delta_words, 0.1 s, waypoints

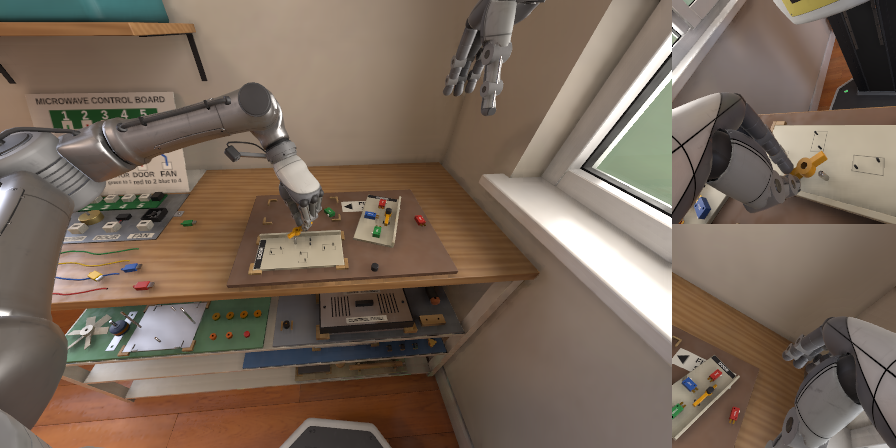R 199 78 386, 0 100 0, 7 0 100, 104, tips 9 -10 133, 25 112 135, 7 113 135, -11 113 131. L -78 345 391, 1 100 1, -71 0 71, 0, tips 17 -40 134, 18 -60 134, 7 -48 68, -11 -47 60. Camera 415, 0 66 75, 100 0 0

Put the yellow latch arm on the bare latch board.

R right 0 L right 1 down 1 near 5 tipnear 1 cw 14 tipleft 1t499487495i502512495m500501501r500500500
